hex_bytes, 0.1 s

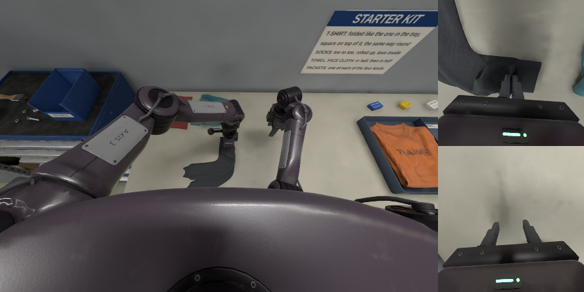R 254 604 397, 0 100 0, -5 0 -100, 52. L 47 716 364, -1 100 -1, 5 1 100, 4. Base. Head 0 63. Camera 736, 0 89 45, 100 0 0

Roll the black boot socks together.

800800800800800800874800800800800800800F2A800800800800800
